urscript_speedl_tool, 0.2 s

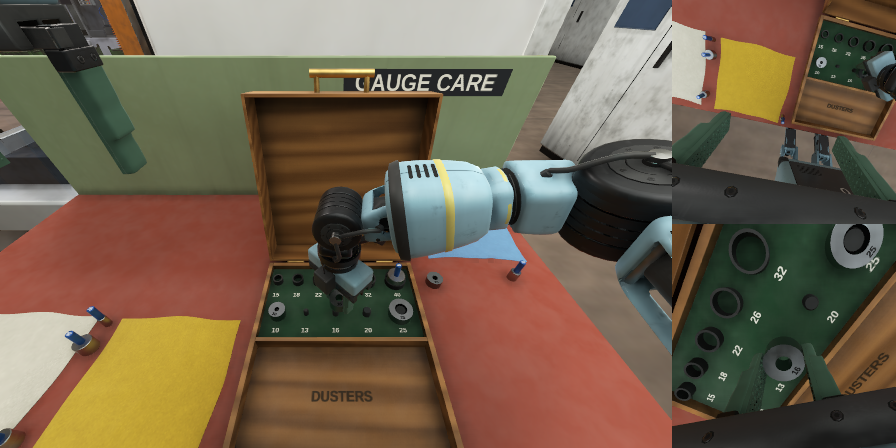R 6 437 272, 1 100 0, 70 -1 -71, 38. L -231 92 190, 0 100 0, 100 0 0, 110. Base. Head 0 41. Camera 516, 0 66 75, 100 0 0

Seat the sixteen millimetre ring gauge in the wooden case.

speedl(in_tool([-0.015, -0.014, 0.059, 0.00, 0.00, 0.00]), a=5) # right
rq_move(255) # right
speedl(in_tool([0.000, 0.000, 0.000, 0.00, 0.00, 0.00]), a=5) # left
rq_move(0) # left
set_base([0.000, 0.000, 0.00])
set_head([0.00, 0.00])
